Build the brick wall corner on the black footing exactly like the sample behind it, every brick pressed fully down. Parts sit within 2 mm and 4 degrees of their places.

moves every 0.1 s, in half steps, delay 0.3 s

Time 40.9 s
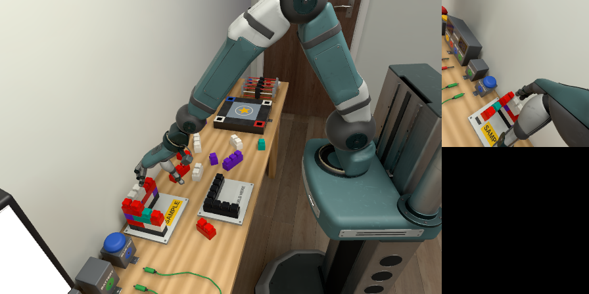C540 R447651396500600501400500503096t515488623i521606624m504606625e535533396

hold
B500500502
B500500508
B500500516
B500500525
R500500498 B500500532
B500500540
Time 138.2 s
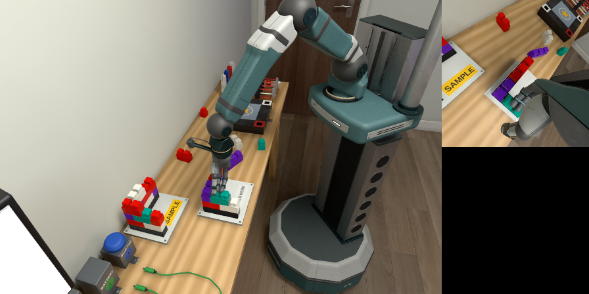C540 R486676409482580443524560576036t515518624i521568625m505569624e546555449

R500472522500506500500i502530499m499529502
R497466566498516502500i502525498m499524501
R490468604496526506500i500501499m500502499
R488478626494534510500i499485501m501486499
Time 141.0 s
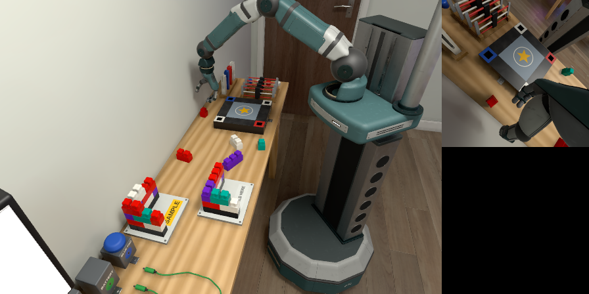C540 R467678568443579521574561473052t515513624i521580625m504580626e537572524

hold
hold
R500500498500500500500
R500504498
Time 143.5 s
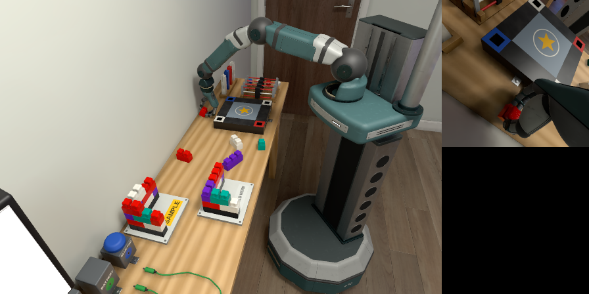C540 R466703574444580523574560469027t515526624i521568625m504568625e532591529

R515392436506484508500
R522410410506480510500
R528436390508474514500
R530458379510470516500
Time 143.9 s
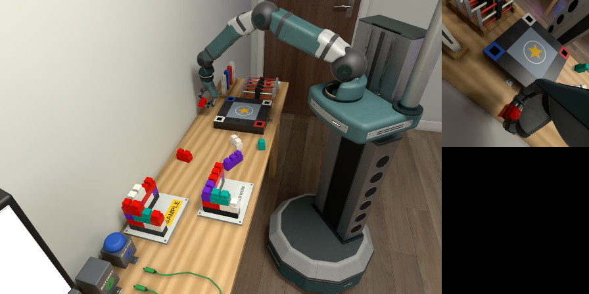C540 R467684570441578522574563474027t515526624i521568625m504568625e536573524

R532478373510470518500
R532490369510468518500
R532498369508464516500
R530500369508462514500
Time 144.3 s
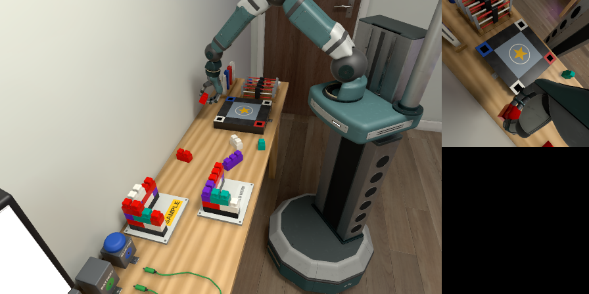C540 R472668544429569513569573494027t515526624i521568625m504568625e547548507

R528502368506462510500
R528502368506460506500
R528500368504458502500
R528500366504458496500
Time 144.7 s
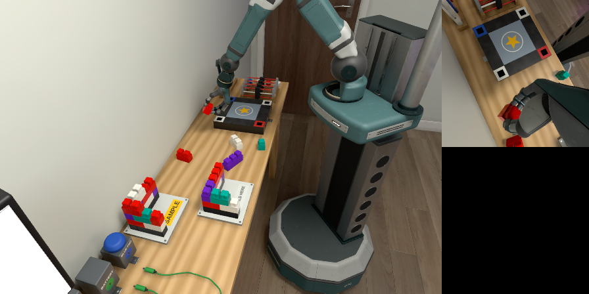C540 R479667517419559498558580516027t515526624i521568625m504568625e553540495

R526500366504456490500
R524498366504456486500
R524498366504456482500
R524498364506454480500
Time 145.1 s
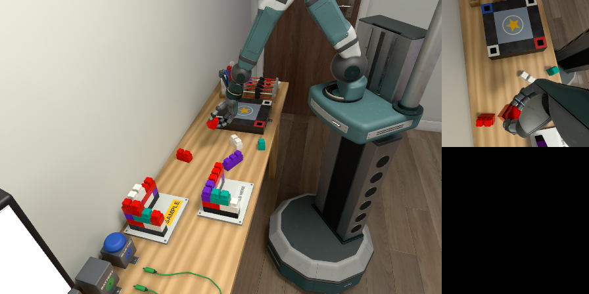C540 R485667488423559475550579535027t515526624i521568625m504568625e556537484

R524498364506454478500
R524498364508454480500
R524500364508456482500t502516496i499489497
R524504364508458484500
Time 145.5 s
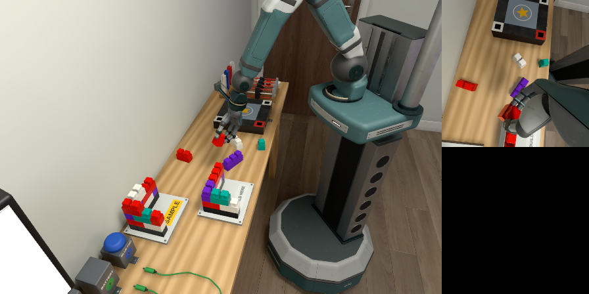C540 R491667460443569455545572553027t515526624i521568625m504568625e558537473

R524508366506460488500
R522514374504462492500
R518522400502470496500
R511528432502482498500
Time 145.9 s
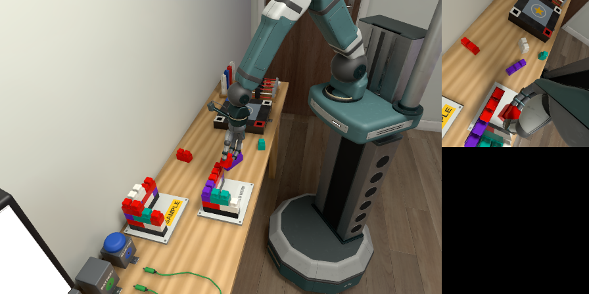C540 R497668431469577445534563569027t516526624i521568625m504568625e557541460

R505520466500490498500
R502508490500496500500
hold
hold
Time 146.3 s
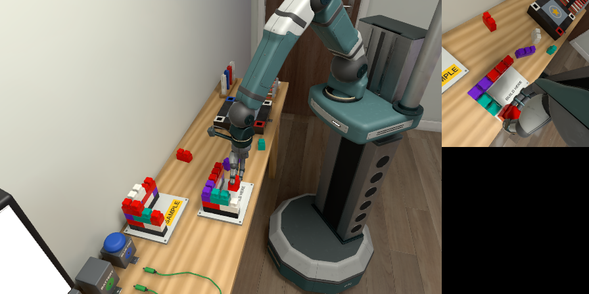C540 R501673413482579442522561576027t516526624i520568625m504568625e555546451

R498520500498500502500
R498538502496498504500
R498536502
R498526502498500502500
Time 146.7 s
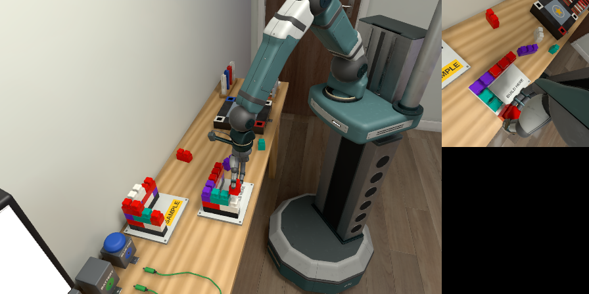C540 R501674412482579441521561576027t516526624i520568625m504568625e554547451

R498526500
R498528500
R498518498
R500508500
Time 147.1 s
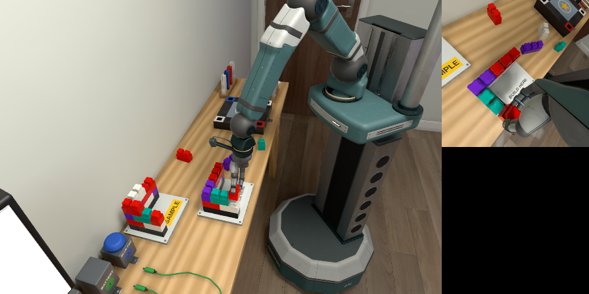C540 R501681412481578440519563575027t516526624i520568625m504568625e551550449

hold
hold
R500502498t501513497i500493498m500497499
R500500498t500505499i500498499m500499499
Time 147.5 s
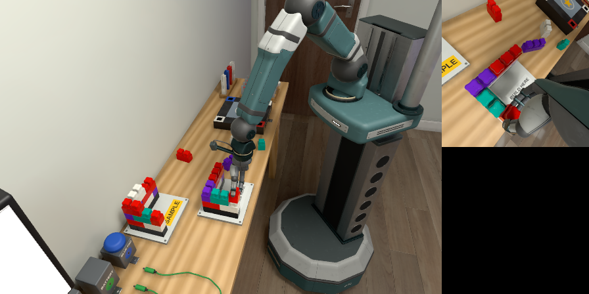C540 R501683412480577440519563575027t516525624i520567625m504567625e550551449

R500498498t500499500i500501500m500501500
R498494498t500497500i500503500m500503500
R496476498504504496500t500495500i500504500m500505500
R494458498506508492500t500493500i500506500m500507500
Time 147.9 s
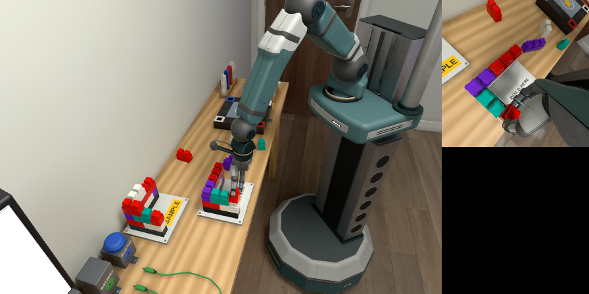C540 R501683412480577440519563575028t516525624i521568625m504568625e550551449

R494458490t500496500i500506500m500506500
R494472482
R496486484i501501500m500501500
R498492494
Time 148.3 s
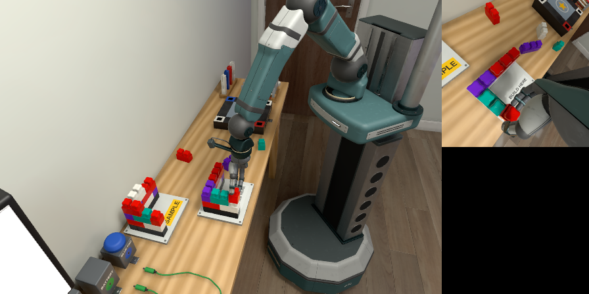C540 R500679412481579442523561576038t516520624i521573625m504573625e551549449

R500482500
R498470500m500499500
R494472484
R489488468
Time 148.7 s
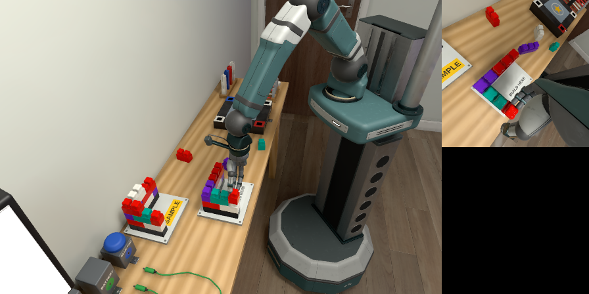C540 R499674409481580443524560576043t515518624i521576625m504577625e553548450

R492510474
R498526490
R500520498500500500500
hold
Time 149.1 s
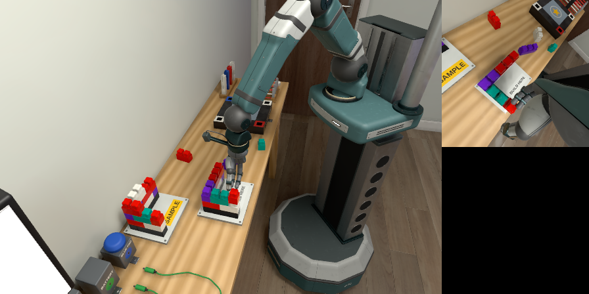C540 R498670405481580443524560576043t515518624i522576625m504576625e554548448

Ri499503501
R500506500i499504501
R500508500m501505502
R502518504i500505501m501506502
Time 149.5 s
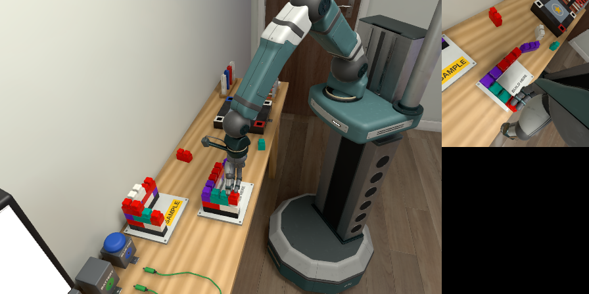C540 R498673405482580443524560576039t516518624i521573624m504572624e553549448

R502530506i500506501
R500534502i500507501m500508502
R500534498i500509502m500510503
R500526496i501511502m500511503
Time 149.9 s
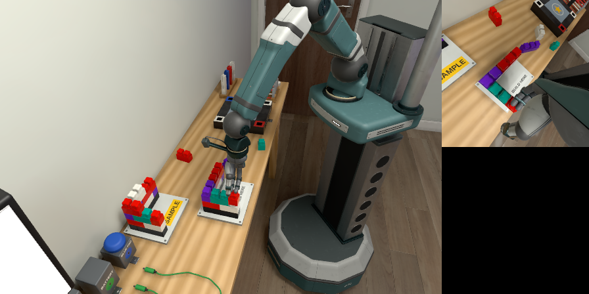C540 R498675406481580443524560576037t516518624i521570625m504571624e552550447

R500522496i501513502m500513504
Ri501515502m500515504
Ri501516502m500517504
R498516496t500496500i501522501m500522503
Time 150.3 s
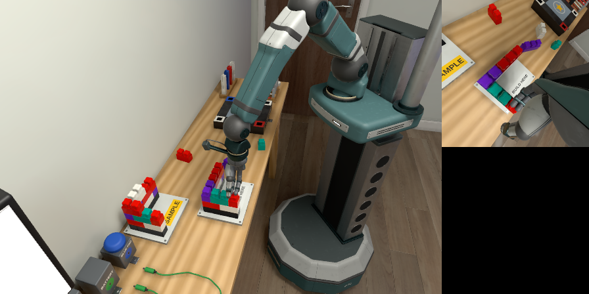C540 R498676406482580443525560576035t516519624i521569624m505569623e551551447

R494490502500494500500t500495500i501525501m499525503
R486464516500486500500i501526500m499527502
R465460557498468502500i501521499m499521501
R444466593498450502500i500501500m500503500
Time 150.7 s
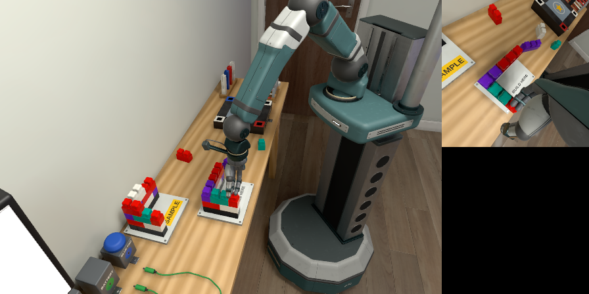C540 R498676405482580443524560576040t515517624i521572625m505573624e551551447

R436480603500438500500i500489500m500489499
R436492595500428500500i500486500m500485499
R439498587500422500500i500490500m500488499
R443500581500420500500
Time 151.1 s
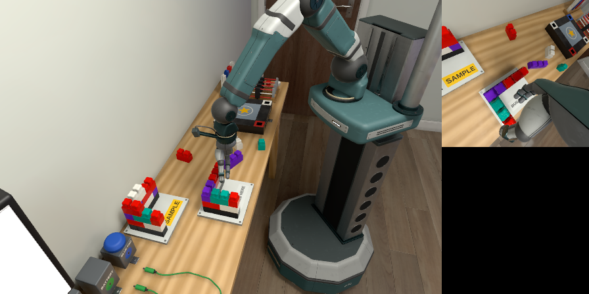C540 R488668422502580440498560580063t515514624i521591625m504592626e549547458

R447502577500418500500
R449500571500414500500
R451500569500412502500
R453502567500410502500
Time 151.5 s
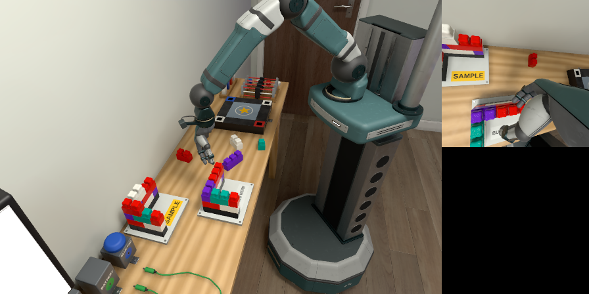C540 R477668440535580451454560565053t515514624i521581625m504581625e541552467

R455502567500410500500
R455500567500408500500
R455502569500408500500
R455504571500406500500
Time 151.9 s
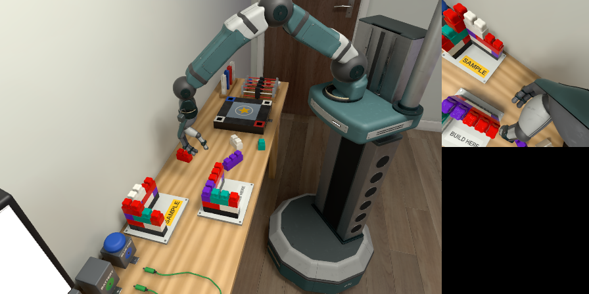C540 R468668456558580483424560523052t516514624i521581625m504581625e533559473

R453514573500406500500
R455528575500406502500
R461556569500408502500
R471578557500414500500
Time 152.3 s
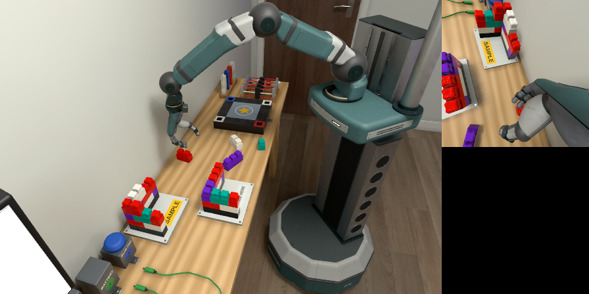C540 R458669472556580523426561470052t516514624i521581625m504581625e527569478

R483584534500432500500
R494572514500454500500
R500542504500476502500
hold
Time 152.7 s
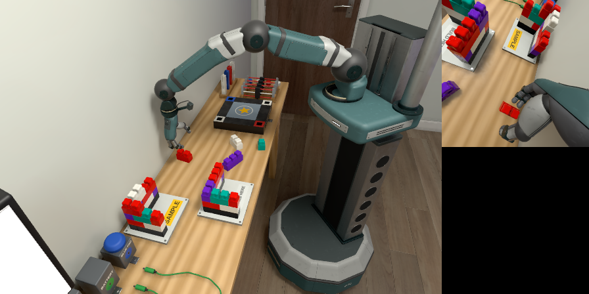C540 R451681485536580549454560435052t516514624i521581625m504581625e522579481

R500500500500498500500
hold
hold
R500524498500502500500
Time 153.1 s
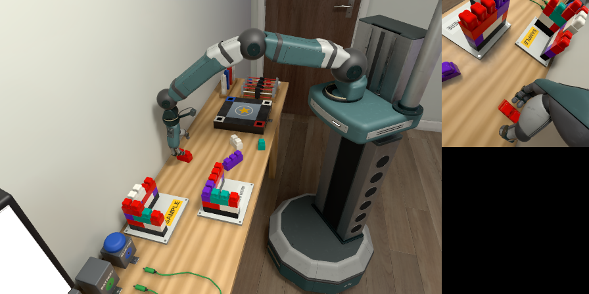C540 R450689486527580554464560429052t516514624i521581625m504581625e520585482

R500546498t500504500i500495500m500495500
R498558498
R498552500i500495500m500495500
R500542500t500504500i500495500m500495500
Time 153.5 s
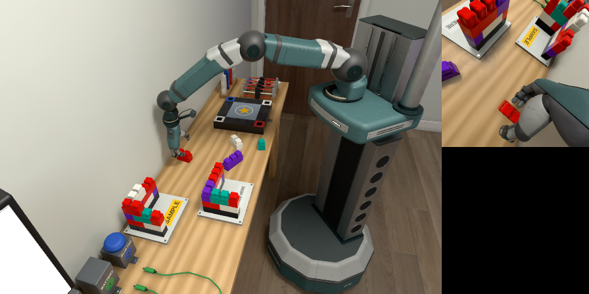C540 R450694486528580554464560429051t516514624i521580625m504580625e519589482

R500528500i500495500m500495500
R500514500t500503500i500495500m500495500
Rt500503500i500495500m500495500
Rt499500500i500499500m500499500
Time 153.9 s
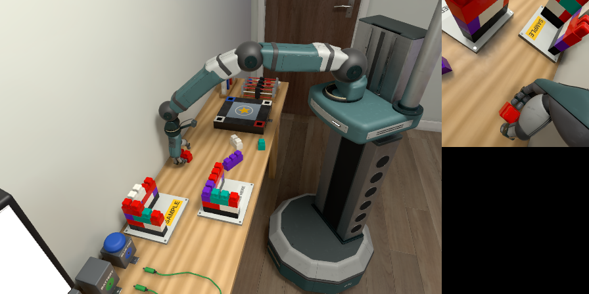C540 R450702485528580554464560429041t516518624i521574625m504574625e518595481

Rt500508499i500496499m500498499
Rt501516497i499492498m500496498
Rt501521496i499489497m500494498
Rt501519496i499488497m501493498
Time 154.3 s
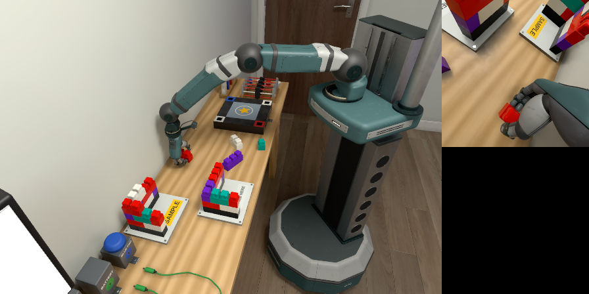C540 R450703485528580554464560429038t515518624i521571626m504571626e517597481

Ri500488497m501493498
Rt501516496
Ri500488497
hold
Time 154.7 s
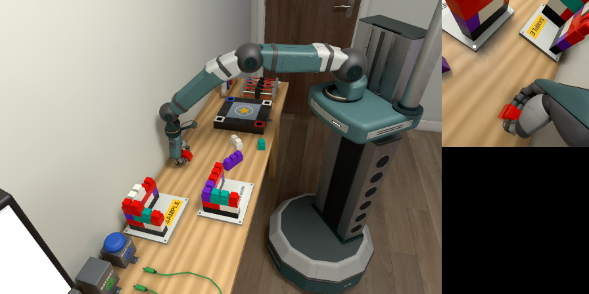C540 R450703486528580554464560429027t515525624i521567625m504568624e517597481

Ri499489497m500494499
R502496500
R502470500500502500500
R500440498
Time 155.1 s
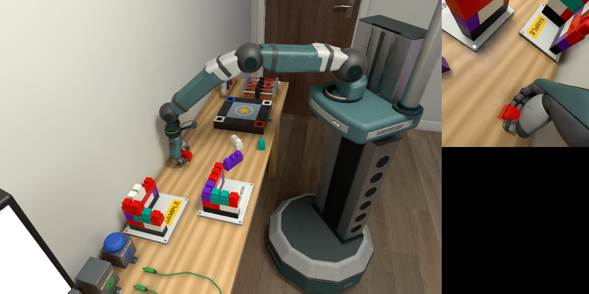C540 R450703485528580554464560429027t515525624i521566625m505567624e517597481

R504408492500504502500
R508390482500508502500
R515388462500508502500
R525402440500504502500
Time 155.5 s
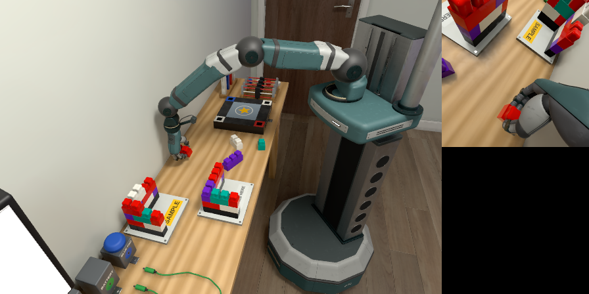C540 R450692485528580553462560430027t515525624i521566625m504567625e519587481

R539430415500500502500
R546458397500498502500
R550482389500496500500
R550494385500496498500
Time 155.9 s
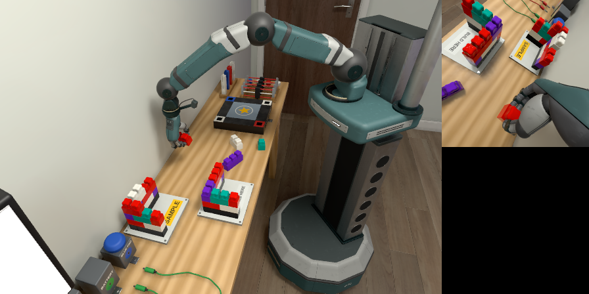C540 R455671473528581552458559431027t515525624i521566625m504567625e527569476

R550500383500496498500
R550502385500494496500
R550502385502492494500
R550502385502492494500
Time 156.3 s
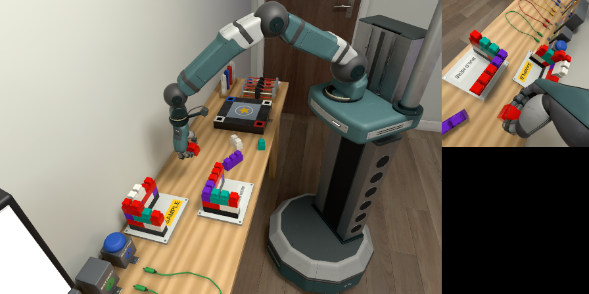C540 R466669448526581552461559429027t515525624i521566625m504567625e533563464

R548502385502490496500
R548502391502488496500
R539508413502490498500
R527512440500492500500
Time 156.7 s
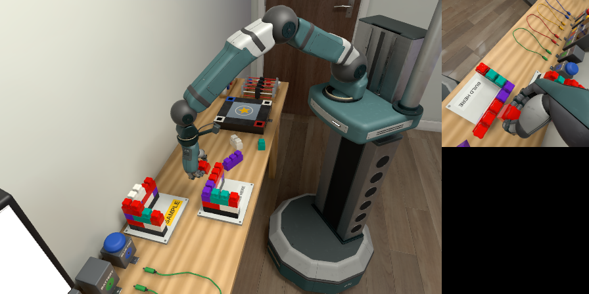C540 R477669424526579555468561428027t515525624i521566625m504567625e537564451

R513510470
hold
hold
hold
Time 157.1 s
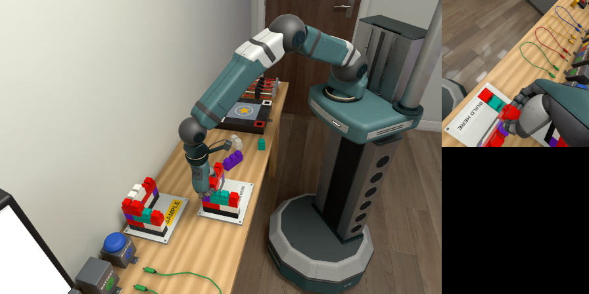C540 R483671410523579557473562426027t515525624i521566625m504567625e540567444

hold
R502508500498498502500t502517495
R502518500498496504500
R502528500498496502500
R502530502
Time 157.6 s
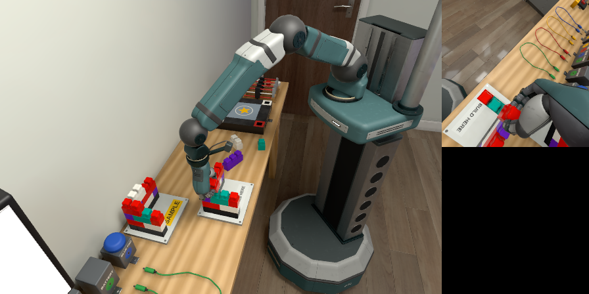C540 R483672410522579557473561426027t515525624i521566625m504567625e540567444

R500520502
hold
hold
R500504502t501509498i500496499m500498499
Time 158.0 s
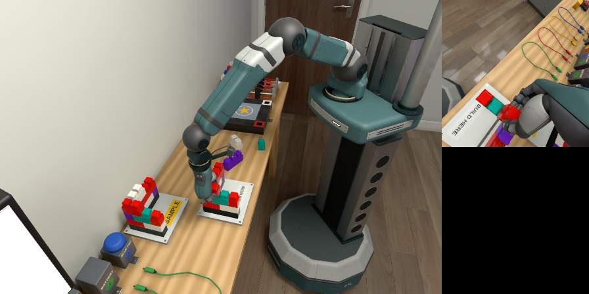C540 R483676409520580557473560425027t516524624i521565625m504566625e539568443

R500498502t500501500i500501500m500501500
Rt500498500i500502500m500502500
R498494504t500496500i500504500m500504500
R488476508500496500500t500494500i500507500m500508500
R480458512500492500500t499496500i500508500m500508500
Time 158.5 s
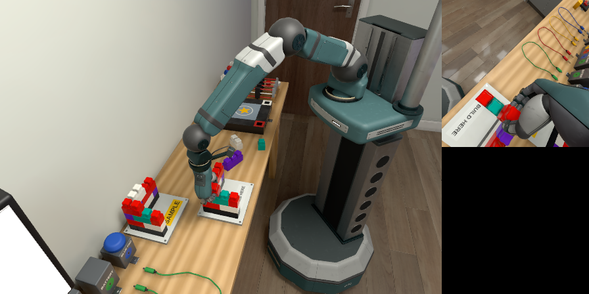C540 R483676409520580557473560425028t516523624i521566625m504567625e539568443

R488460520i500507500m500507500
R500472524m500503500
R504486518m499500500
R502490506i500499500m500498500
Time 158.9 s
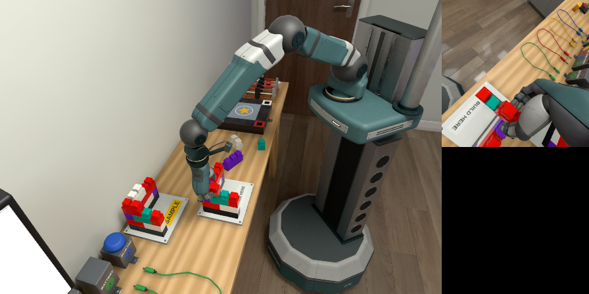C540 R480670411518580557476560424042t516518624i521575625m504576625e540565445

R500482498i500498500
R500470498m500497500
R506474514i500498500m500498500
R511488532m500499500
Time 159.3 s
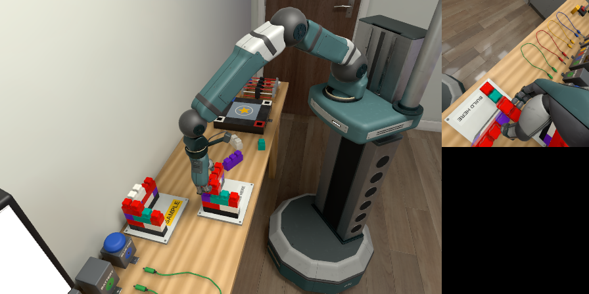C540 R481667414518580557476560424045t515518624i521577625m504577625e541562447

R506508526
R502522510
R500522502
Rt500501501
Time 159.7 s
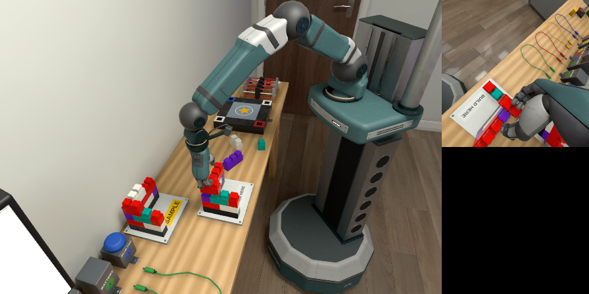C540 R482663418518580557476560424043t515518624i521575625m504575625e542559449

Ri500504501m500504501
Ri500505501m500505501
R500508500m500506502
R500518498i500506501
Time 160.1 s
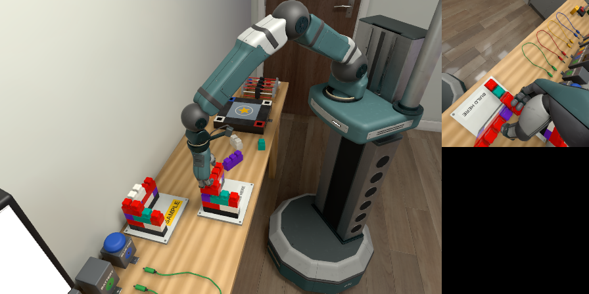C540 R482665418518580557476560424039t515518624i521572625m504572624e542560449

R500530496i500507501m500507502
R500536500m499508502
R500536504i501510502m499510503
R502528504i501511502m499511503
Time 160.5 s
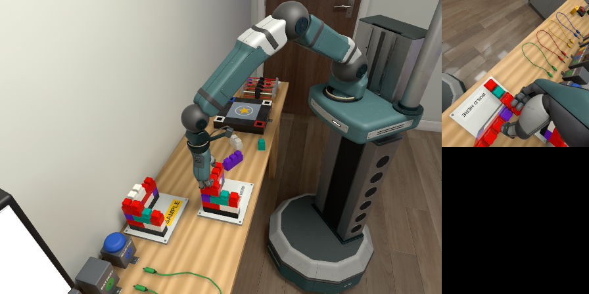C540 R482667418518580557476560424037t515519625i521570624m504571624e541561448

R502522506i501513502m499513503
Ri501515502m499515503
Ri501517502m499516504
R502518508t500496499i501521501m499521503
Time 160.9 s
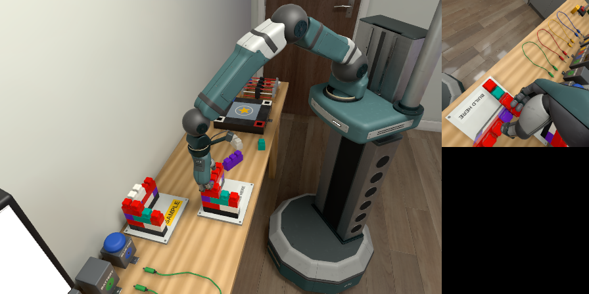C540 R482669417517581557475559423036t515518625i521569624m504569624e540562448

R504498516502502496500t500495500i501525501m499525503
R509478532502504496500i501526500m499526502
R515480570502512498500i501523499m499522501
R524488606500520498500t500499500m499512500
R528496628500524498500i500501500m500501500
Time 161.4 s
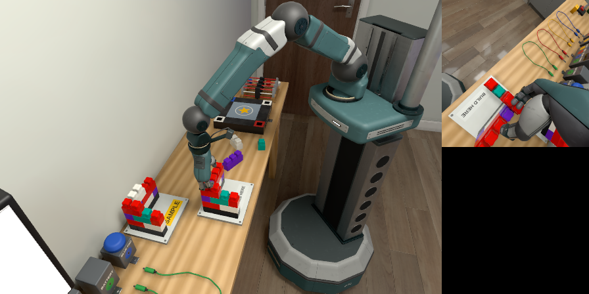C540 R483666421518580557475560424056t515514625i521584626m504586626e542559450

R528496630500526498500i499487501m501488500
R528498628500528498500i499484501m501485499
R528500628500530500500i499487500m501487499
R528500630500530500500i500494500m500493499
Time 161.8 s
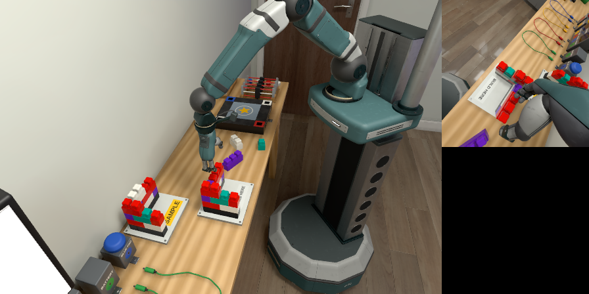C540 R489665445528580553463560429065t515513625i522593625m504593626e545549463

R528500630500532500500
R528500628500534498500
R528504628500536498500
R528520626500536500500
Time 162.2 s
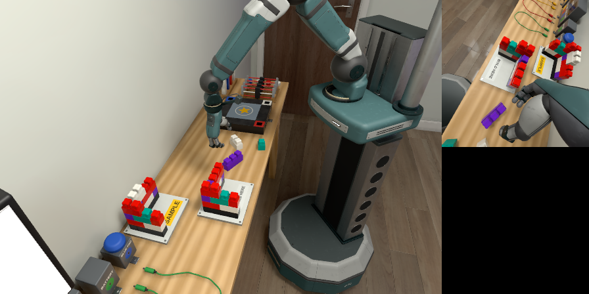C540 R494665469538580547450560438053t515513625i521581625m504581625e548544473

R526542616500534500500
R520572592500526500500
R511596564500518500500
R505594534500510500500
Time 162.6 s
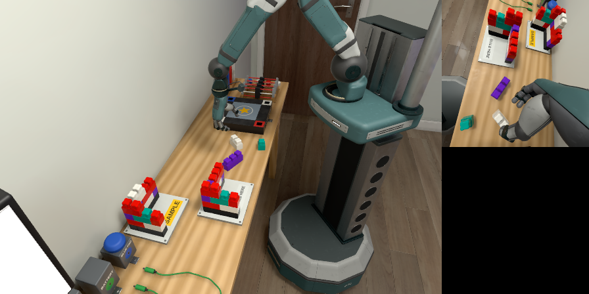C540 R502669498550580534434560455052t515513625i521580625m504580625e549542490

R502574514
R502540504
R500514500500500502500
hold
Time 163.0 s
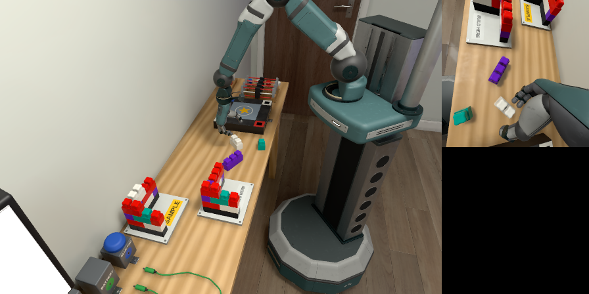C540 R504687507553579529431561461052t515513625i521580625m504580625e539552497

hold
R498522498
R498546496t500503500i500495500m500495500
R500556496
